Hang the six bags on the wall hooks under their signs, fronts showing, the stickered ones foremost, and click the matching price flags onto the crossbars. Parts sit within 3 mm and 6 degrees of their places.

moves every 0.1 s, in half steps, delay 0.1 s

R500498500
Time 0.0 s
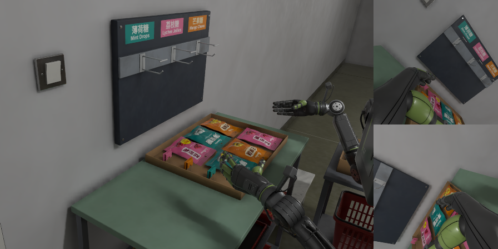C524 R613624595410498456457524587096t515488623i521606624m504606625r487607622l472604602e693672546 L550624474508497600599511492096t515512623i521394624m504394625r487393622l472396602e624669389

R500494500 L500494500
R499482498e500484500 L499482498e500482500
R497466499e499466498 L497466499e500466500
R497452499e499456503 L497454499e498456501
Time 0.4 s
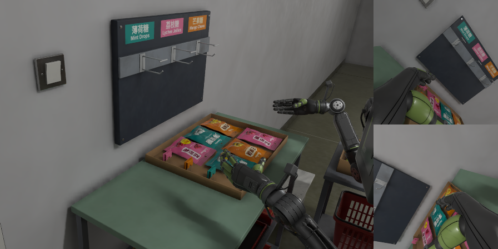C524 R614620595410498456457524587096t515488623i521606624m504606625r487607622l472604602e693669547 L550619474508497600599511492096t515512623i521394624m504394625r487393622l472396602e624666389

R498448501e500456506 L500450500e496456501
R500450500e499456504 L500452500e496458501
R500456500e500458500 L500456500e498458501
R499458498e500458500 L499458498e500458500
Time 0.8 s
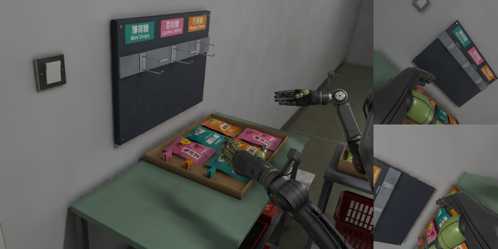C524 R613609595410498456457524587096t515488623i521606624m504606625r487607622l472604602e693659548 L550609474508497600599511492096t515512623i521394624m504394625r487393622l472396602e623656389

R499460498e501460497 L499458498e500458500
R499462498e501460496 L500462500e502460499
R500470500e501462489 L500472500e508460498
Re500478492 L499486498e508476498
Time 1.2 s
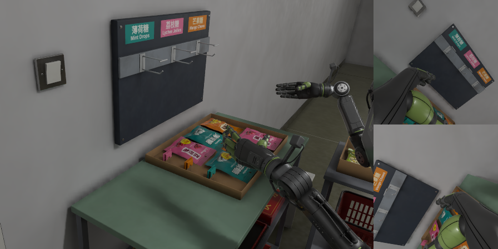C524 R613601595410498456457524587096t515488623i521606624m504606625r487607622l472604602e693650547 L550601474508497600599511492096t515512623i521394624m504394625r487393622l472396602e624647389

hold
hold
hold
hold
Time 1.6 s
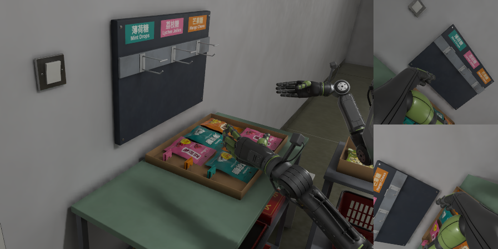C524 R613601595410498456457524587096t515488623i521606624m504606625r487607622l472604602e693650546 L550601474508497600599511492096t515512623i521394624m504394625r487393622l472396602e624646389

L500498500 B500500501
B505503509
B513508526
B522514543
B527519554
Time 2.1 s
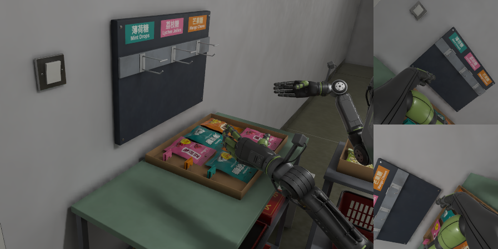C524 R604601592413498452452524585096t515488623i521606624m504606625r487607622l472604602e682650547 L547600468503497600599511497096t515512623i521394624m504394625r487393622l472396602e624646384

B529520557
B526517550
B518512536
B508506517
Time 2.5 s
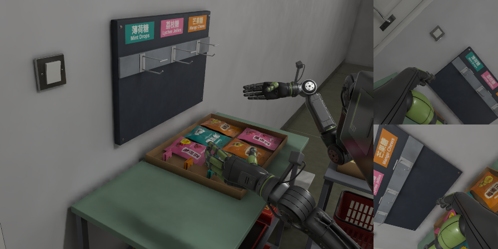C524 R569601574421499438440524576096t515488623i521606624m504606625r487607622l472604602e657650544 L532602443487497599599510513096t515512623i521394624m504394625r487393622l472396602e625646375

R514496504
hold
hold
hold
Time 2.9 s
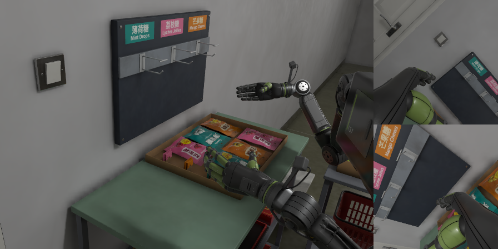C524 R569601573422498437438524575096t515488623i521606624m504606625r487607622l472604602e657650543 L534600441486497599598511515096t515512623i521394624m504394625r487393622l472396602e625646374

hold
hold
hold
hold
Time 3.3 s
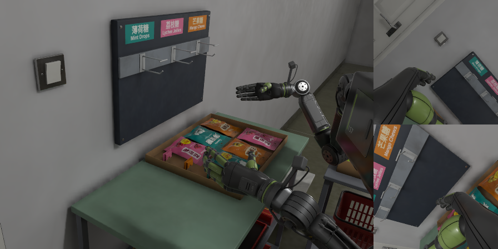C524 R568601573422498437438524575096t515488623i521606624m504606625r487607622l472604602e657650543 L533601441485497599598511515096t515512623i521394624m504394625r487393622l472396602e625646374

hold
Ri499500500m500496500
Ri497500500m500476497r500484501l500495502
Ri496500500m501450480r500456492l502471507
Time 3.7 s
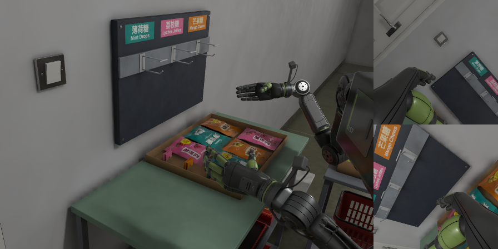C524 R568601573422498437438524575096t515488623i521606624m504603625r487606622l472604602e657650543 L533601441485497599598511515096t515512623i521394624m504394625r487393622l472396602e625646374

Ri495500500m502445456r502438465l506442491
Rm502466457r503453448l507442463
Rm501488474r502479458l505468455
Rl501493470
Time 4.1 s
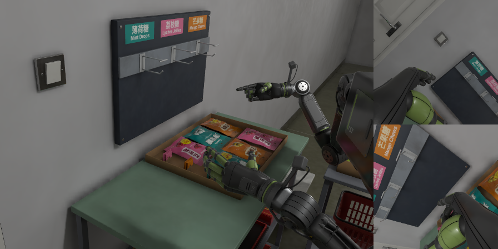C524 R568601573422498437438524575072t515488623i515605624m506545581r490540579l479539582e657650543 L533601441485497599598511515096t515512623i521394624m504394625r487393622l472396602e625646374

Rm500499495l500501487
Rr500500498
Rr500500498l500501497
Rl500500499
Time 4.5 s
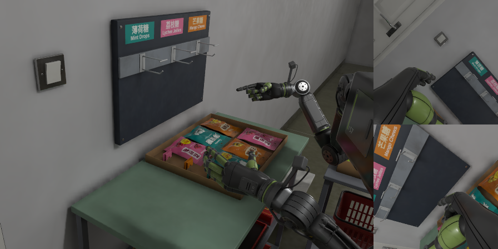C524 R568601573422498437438524575072t515488623i515605624m506544575r490539568l479539560e657650543 L533601441485497599598511515096t515512623i521394624m504394625r487393622l472396602e625646374

Rr500500498
Rr500501499
Rr500501499
Rr500501499
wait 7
R503506503512496498500
R507516508527490498500
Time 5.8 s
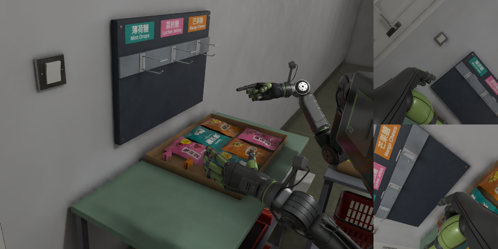C524 R568601573423499437438524575071t515488623i515605624m506543575r490540566l478539560e657650543 L533601441485497599598511515096t515512623i521394624m504394625r487393622l472396602e625646374

R513524515542484495500
R517528520553480494500
R517528522557478495500
R517528520559478494500
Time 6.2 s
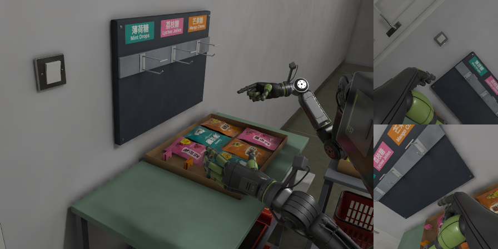C524 R571608576432524431429501571071t515488623i515605624m506543575r490540566l478539560e660647549 L533601441485497599598511515096t515512623i521394624m504394625r487393622l472396602e625646374

R516528518561478494500
R516530518560478496500
R517530520558476497500
R520528523558474497500
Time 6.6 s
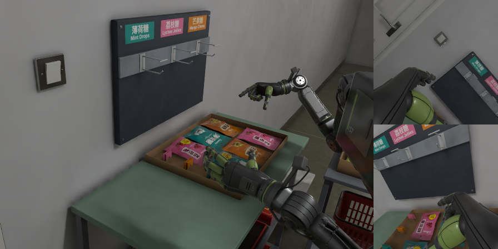C524 R576617582446559440417474549071t515488623i515605624m506543575r490540566l478539560e664641558 L533601441485497599598511515096t515512623i521394624m504394625r487393622l472396602e625646374

R523528526556470499500
R524530528554466500500
R522534524554466500500
R522538523556466497500
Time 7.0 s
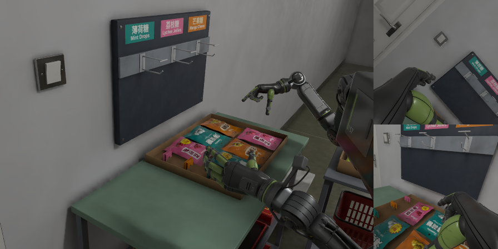C524 R581624588457579456410462518071t515488623i515605624m506543575r490540566l478539560e666638562 L533601441485497599598511515096t515512623i521394624m504394625r487393622l472396602e625646374

R523540520556464497500
R522542518554464498500
R521542519552462498500
R521540519550458499500
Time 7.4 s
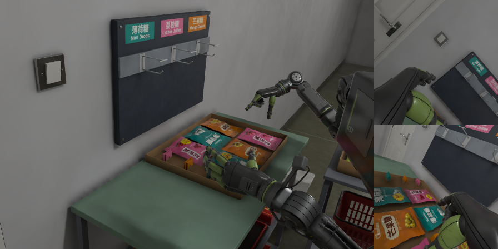C524 R586634593467593482409464478071t515488623i515605624m506543575r490540566l478539560e668634566 L533601441485497599598511515096t515512623i521394624m504394625r487393622l472396602e625646374

R521538519546454500500
R519536519544452501500
R519536519545452503500
R521538519543454503500
